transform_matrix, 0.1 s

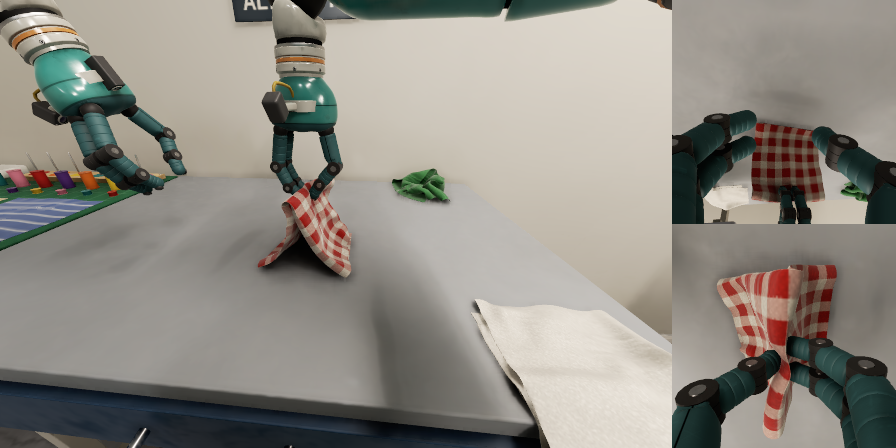R 518 85 872, 1 1 -100, 14 99 1, 0, tips 0 -9 144, 12 8 145, -12 8 145. L 490 294 901, 10 -38 -92, 99 4 9, 43, tips 0 31 145, 12 -29 146, -12 -30 147. Base. Head 6 28. Camera 193 9 992, 87 9 -48, 10 -100 0
right matrix: -0.990 0.137 0.012 0.518 0.137 0.991 0.006 0.085 -0.011 0.007 -1.000 0.872; gripper: 0.000; thumb: 0.000 -0.009 0.144; index: 0.012 0.008 0.145; middle: -0.012 0.008 0.145
left matrix: -0.003 0.995 0.101 0.490 0.922 0.042 -0.384 0.294 -0.386 0.092 -0.918 0.901; gripper: 0.043; thumb: 0.000 0.031 0.145; index: 0.012 -0.029 0.146; middle: -0.012 -0.030 0.147
base: 0.000 0.000 0.000
head: 0.099 0.497

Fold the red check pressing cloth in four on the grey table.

right matrix: -0.994 0.112 0.003 0.501 0.112 0.994 0.001 0.071 -0.003 0.002 -1.000 0.906; thumb: 0.000 -0.003 0.141; index: 0.012 0.003 0.144; middle: -0.012 0.003 0.143
left matrix: -0.003 0.995 0.101 0.490 0.923 0.042 -0.383 0.294 -0.386 0.092 -0.918 0.901
head: 0.098 0.495
